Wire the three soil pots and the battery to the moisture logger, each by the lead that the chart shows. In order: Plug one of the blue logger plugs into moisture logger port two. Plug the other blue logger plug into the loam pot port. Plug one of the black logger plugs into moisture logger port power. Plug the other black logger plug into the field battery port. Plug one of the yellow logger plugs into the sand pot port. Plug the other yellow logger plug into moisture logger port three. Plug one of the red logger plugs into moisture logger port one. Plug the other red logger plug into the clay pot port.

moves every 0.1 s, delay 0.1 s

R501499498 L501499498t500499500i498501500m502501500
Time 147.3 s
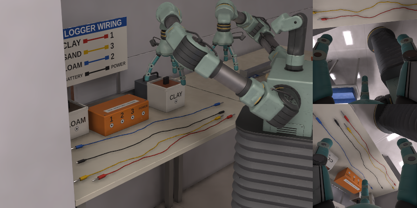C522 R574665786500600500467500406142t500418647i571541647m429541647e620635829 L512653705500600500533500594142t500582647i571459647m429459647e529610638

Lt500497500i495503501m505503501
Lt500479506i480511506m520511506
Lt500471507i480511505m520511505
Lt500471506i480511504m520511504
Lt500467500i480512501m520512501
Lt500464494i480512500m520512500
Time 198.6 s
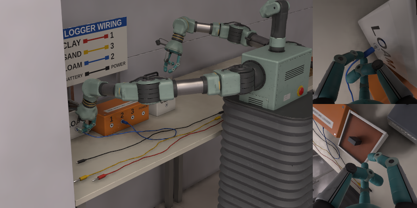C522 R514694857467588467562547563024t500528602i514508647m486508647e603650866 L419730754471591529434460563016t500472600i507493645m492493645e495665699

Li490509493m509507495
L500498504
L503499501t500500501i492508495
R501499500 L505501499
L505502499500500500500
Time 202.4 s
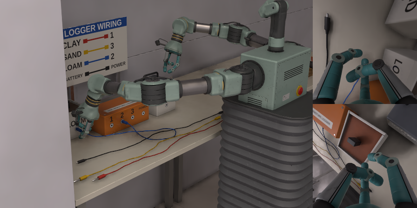C522 R514694858467588467562547563024t500528602i514508647m486508647e603650866 L421724728462593504408462508024t500471602i513493647m486492647e500660683

hold
hold
hold
hold
B500496500
B500483502
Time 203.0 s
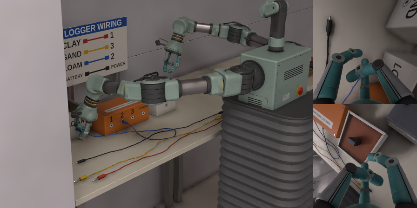C522 R514694858467588467562547563024t500528602i514508647m486508647e603650866 L420724726462593503408462506024t500471602i513493647m486492647e499660683

B499469503
B499460504
L507493505 B499464503
B499477502
hold
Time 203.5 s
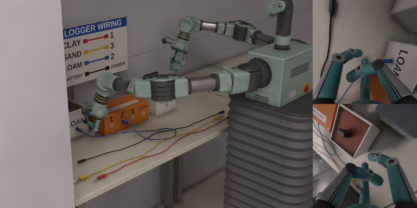C522 R524694868467588466561547563024t500528602i514508647m486508647e613650876 L431723735462592502408462505023t500471602i513493647m486492647e510659692

L494507491501499499500
hold
hold
hold
hold
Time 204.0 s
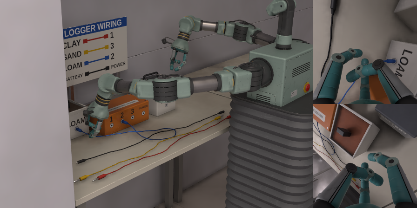C522 R523694866468589467562546564024t500528602i514508647m486508647e613650876 L431725734463593503407463504024t500471602i513493647m486492647e512660693

hold
hold
hold
hold
hold
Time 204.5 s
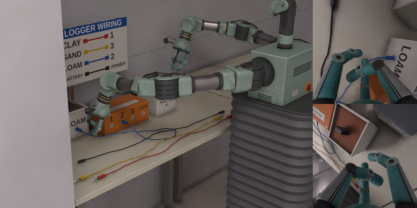C522 R524694868468588466561547564024t500528602i514508647m486508647e613650877 L432724735462593502407462504024t500471602i513493647m486492647e512660693

hold
R507499496500507500500 L503497499500499500500
R510501491500514500500 L503498496500497500500
R515502485501523499500 L503498492500495500500
R519502481501529499500 L504498490500493500500
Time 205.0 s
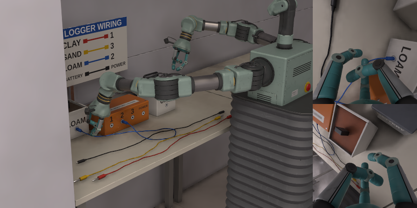C522 R525695867466589469565546560024t500528602i514508647m486508647e616650879 L432724735463593502407463503024t500471602i513493647m486492647e512660693

R521502479500532499500 L504497489500492500500
R522503478500534499500 L504497490500492500500
R521505479500535499500 L504498490500493500500
R521506479500535499500 L504498490500493500500
R520506479500535499500 L504498489500493499500
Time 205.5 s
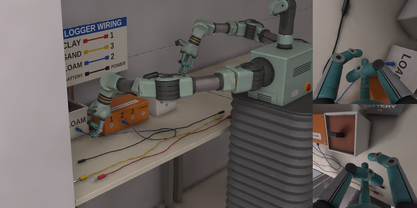C522 R533696859457590487585544527024t500528602i514508647m486508647e626650885 L433724731463593498407463493024t500471602i513493647m486492647e513660691

R520507479499535499500 L504498489500492499500
R520507479499535499500 L503497489500492499500
R520508480499535499500 L503497490500492500500
R520508480499534498500 L503497490500492500500
R519509481499534498500 L504498490499492500500
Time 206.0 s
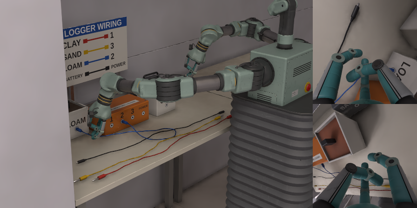C522 R540700851457590508588543482024t500528602i514508647m486508647e625647884 L434724726464593494408464483023t500471602i513493647m486492647e513660689

R519509480499534498500 L503498490499492500500
R519510481500535499500 L503498489500493500500
R519510481499535499500 L503498489500493500500
R518511482499535499500 L503499489500492500500
R518511482499535499500 L503499490500492500500
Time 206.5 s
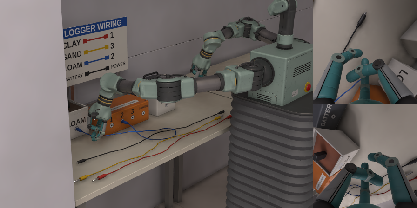C522 R548704844468591526570541442024t500528602i514508647m486508647e616645878 L434724721465593490411464473024t500471602i513493647m486492647e514660688

R518512482499534499500 L502499490500492500500
R518512483499534499500 L502499489500492499500
R518512483498534499500 L502500489500492499500
R518513484498535499500 L502500489500492499500
R518513484498535499500 L502501490500493500500
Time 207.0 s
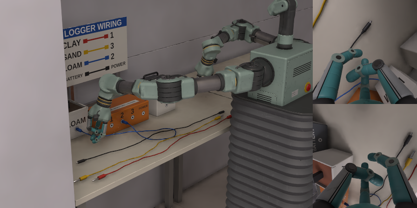C522 R555710837485592536534539415024t500528602i514508647m486508647e607647871 L435724717467594486414465463024t500471602i513493647m486492647e514660688

R517514484499534500500 L501501490500493500500
R517514485499534500500e487514488 L501502490500493500500
R518515485499534500500 L500502490500492500500
R518515486498535500500e491514491 L500503491500492500500
R518516487498534500500e493517493 L500504492500492500500
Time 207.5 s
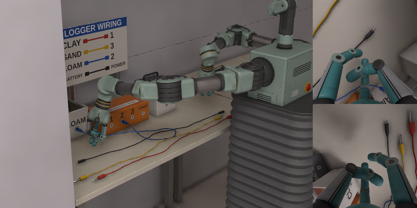C522 R562716831504593537489537408024t500528602i514508647m486508647e601652865 L435725713469594483418465454023t500471602i513493647m486492647e514660688

R517516488498534501500 L500505492500492500500
R517517489499534501500 L499505493500492500500
R517517490499534501500 L499505493500493500500
R517519492499531501500 L498506495500495500500
R517519494499526501500 L498506495500497500500
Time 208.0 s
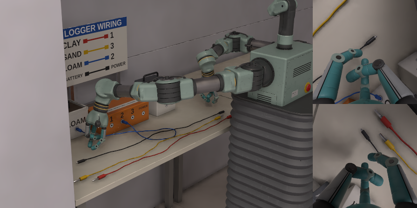C522 R570723825520594529446535423024t500528602i514508647m486508647e600661864 L434728709472594480424465445024t500471602i513493647m486492647e513661689

R516519496499517500500 L498505496500498500500
R514517499499509500500 L500503497
R509511500 L501501498500499500500
hold
hold
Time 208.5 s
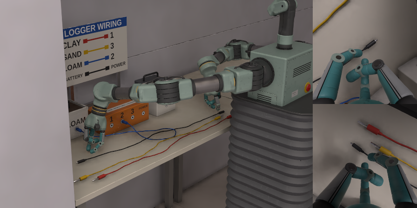C522 R575731824526594522429534438024t500528602i514508647m486508647e603672867 L432731707473594479426466443024t500471602i513493647m486492647e512662691

hold
hold
hold
hold
R501499501
hold
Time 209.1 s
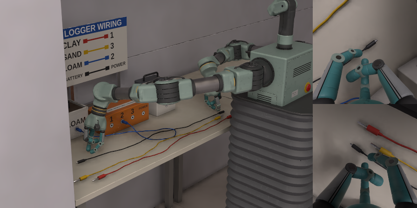C522 R576731824526594522429534438024t500528602i514508647m486508647e603672867 L432731707473594479426466442023t500471602i513493647m486492647e512663691

hold
R505502506500501500500 L497502498
R509505511500502500500 L493506496500499500500
R511511514501503500500 L491512495
R510515512 L493515497501498500500
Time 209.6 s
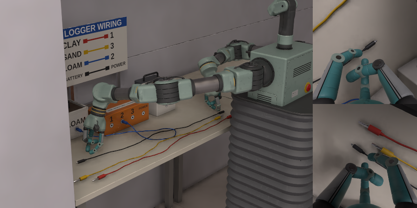C522 R576732825526594522428534439024t500528602i514508647m486508647e604673868 L431732707473594479426466442024t500471602i513493647m486492647e512663693

R507517508 L496516498
R504516504 L499515498
R502514501 L501512499
R502510500 L502509499
R501506501
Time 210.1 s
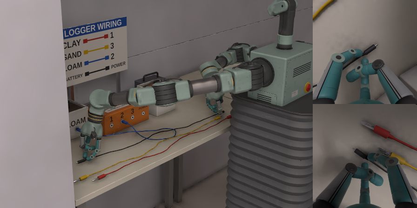C522 R579739829527594522427535441024t500528602i514508647m486508647e607677870 L429739706474594479427467440024t500471602i513493647m486492647e510667697

R502503501m501501500 L502502500
Ri500502501 Li501498501m500498501
Ri501503501m500503501 Li502496501
Ri501504502m499504502 Li503495502m499496502
Ri502506503m499506502 Li503494503m498495503
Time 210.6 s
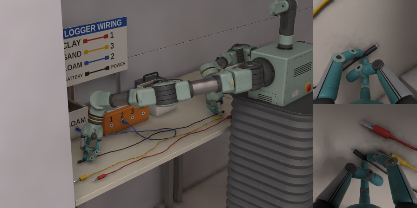C522 R579740829526594522427534441022t500528602i513506646m487506646e607678870 L429740706473594479427466440022t500471602i513494646m487493646e510667697

Rt500500499i503507503m498507503 Li486506493m514506493
Li485506492m514507492
Li489505493m511506493
Li491502495m509502495
Li491500496m510501495
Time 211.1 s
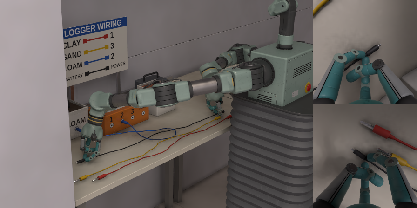C522 R579740829526594522427534441022t500528601i513507646m488507646e607678870 L429741706474594479427466441014t500471602i508498643m492498643e510668698

Lt500501498
hold
hold
hold
hold
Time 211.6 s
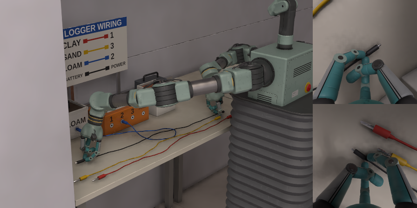C522 R579740829526594522427534441022t500528602i513507646m488507647e607678870 L429741706474594479427466441013t500472600i508497643m493498643e510668697

Rt500500499i491495498m509495498
Ri486492491m514492491
Ri487493492m512493492
Rt500500501i492498495m508498495
hold
Rt500500502i492499496m508499496
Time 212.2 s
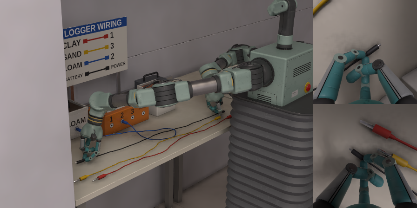C522 R579741829527594522427535441014t500528601i508501643m492501643e607678870 L429741706474594479427466441013t500473600i508497643m493498643e510668697

Rm509498496
hold
hold
R500494500 L502493501500501500500
R500489501 L502487501500503501500
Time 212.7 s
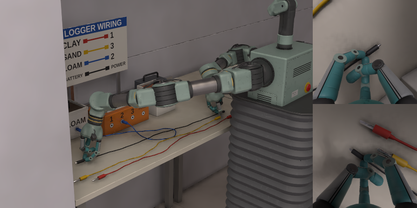C522 R579741829526594522427535441014t500528603i508501644m493501644e607678870 L429741706474594479427466440013t500472600i508497643m493497643e510668697

R497482504501497501500 L503479502500507501500
R493478508502493502500 L503473503501512502500
R485473516504487504500 L505464510503520502500
R477470523505482506500 L508458518504526502500
R469470530506478507500 L514460529505530502500
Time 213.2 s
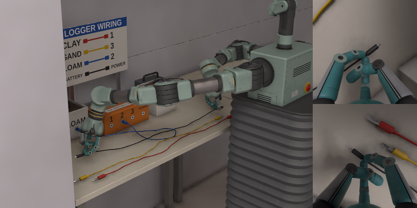C522 R576734831523594526431534437013t500528603i508501644m493501644e607672871 L429733707470594483421466449013t500473600i508497643m493497643e512664692

R464472535507476508500 L521468538505532502500
R460477539507475509500 L529479545505530502500
R458481540506475510500e507473506 L536487548505528502500
R457485540505475510500 L544492549505524501500
R457489538504475511500 L549494548504522500500
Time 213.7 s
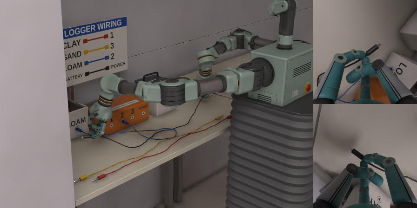C522 R560724846502592538451534420013t500528603i508501644m493501644e608658873 L437721723464593504407465485013t500472600i508497643m493497643e517661682

R463493533503474511500 L552494547504520499500
R468495529503473512500 L553493546504520499500
R473496525502472512500 L553493545504520499500
R475496523502472513500 L553493545504520499500
R476496523500472513500 L553495545504520499500
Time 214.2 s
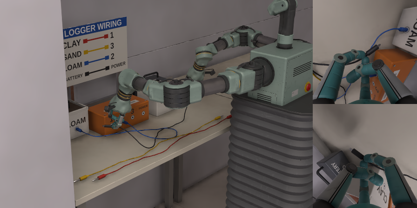C522 R543721859474589537479533408013t500528603i508501644m493501644e615656879 L457719743468593520407465511013t500473600i508497643m493497643e521660676

R475496522499472513500 L553496545504519499500
R473500519498472513500e519517513 L553497545503519499500e493497511
R472505515497472513500e519528510 L552499546503520498500
R473510511497473512500e515533506 L550502548503520498500
R475515508495474511500t500500497m509498495 L548506549503520498500
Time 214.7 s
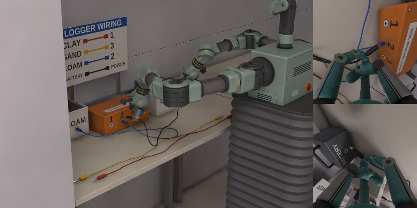C522 R531720867447582520511530405012t500528603i507501643m494501643e626664886 L479718763476592532413465535013t500472600i508497643m493497643e519660678

R476516505495475510500t500500498m510496494 L544511551503520498500e482501531
R478517504495477509500m511495493e501533495 L539517551503519498500e481502536
R480516503496482508500m510496493 L528522546503516498500
R482515502496486506500t500500502m510497494 L518524539502512498500
R486510502497490505500m510498494 L508521528t500500499i491502496m509502495
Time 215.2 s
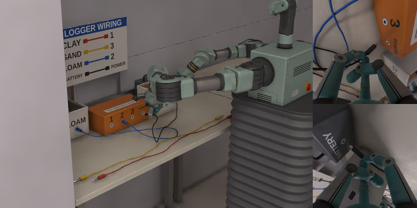C522 R520727869434575494540528412012t500528601i508500643m494499643e628678886 L496724784489591540425466556012t500473600i507497643m494497643e513661690

R490507501498493503500 L503517519i490502495m510503494
R495503500 L501510510501501500500i489503494m511504493
R499501500 L501504505
Li489503493m512504492
R502499500500500501500 Lt500500501i488503493m512504492
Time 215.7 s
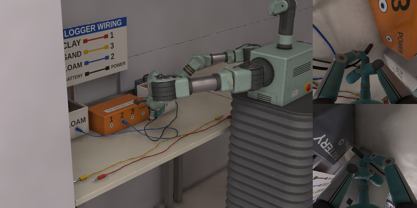C522 R515731869432572485547527416012t500528603i508500643m494499643e626682883 L498731792492591542428466560011t500472599i507498643m494499643e510664698

hold
hold
hold
R499498501501498500500 L500494501
R496498503502496501500 L498490502501500501500
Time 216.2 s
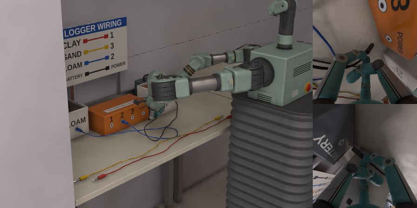C522 R515731869431571485547527416012t500528602i508500643m494499643e626682883 L498731792492590542428466560011t500473600i507500642m494500642e510664698

R494498505503494502500 L495487504501501501500
R493499506504493503500 L494487504501501501500
R495499506503494502500 L493487506501501501500
R495499506 L493488507501501501500
R496498506 L493491507
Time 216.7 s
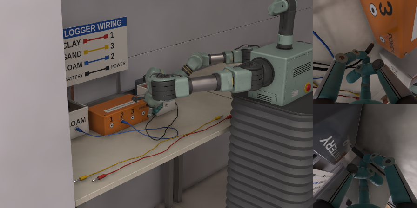C522 R512731871431570482552531421012t500528603i508500643m494499643e624683882 L495727793492590543429465561011t500472600i507500642m494500642e509663699

R496498505 L494493507
R497498505501500501500 L494496506
R498498505501501501500 L495497506501500501500
L497498505
hold
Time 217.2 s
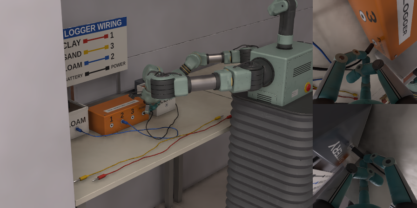C522 R510731873431570482553532422012t500528602i508501643m494500643e622683880 L492725796492589544429464561011t500473600i507500642m494500642e509662701

R501498502 L500502502t500500499
L502505501
L504508501
L504509501
L504510502t500500501
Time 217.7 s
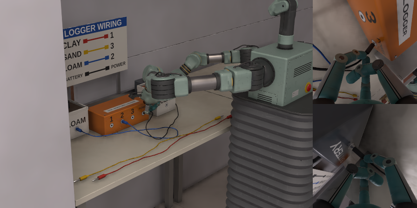C522 R510731874431570482553533422012t500528603i508502643m494500643e622683880 L492726796491589544429463560011t500472599i506499642m494500642e509663701

L503510502
L503510503
L502509503
L502507503
hold
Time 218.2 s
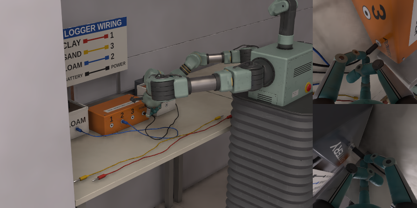C522 R510731874431570482553533422012t500528602i508502643m494501643e622683880 L493730797491589544430463561011t500473600i506499642m494499642e508664702

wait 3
Li486505491m514504492
hold
Lt500500501
hold
Lt500499502m514504491
